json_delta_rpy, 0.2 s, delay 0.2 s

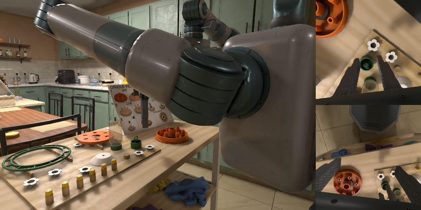R 362 -23 1108, 0 0 -100, 0 100 0, 128. L 537 79 940, 0 0 -100, -90 44 -1, 40. Base. Camera -149 480 1154, 81 -56 -17, -56 -83 0

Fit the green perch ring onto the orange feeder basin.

{"right": {"position": {"x": 0.0, "y": 0.4, "z": 0.0}}, "left": {"position": {"x": -3.1, "y": 48.4, "z": -0.7}, "rotation": {"roll": 0.0, "pitch": 0.0, "yaw": 3.5}, "grip": 0.26}}
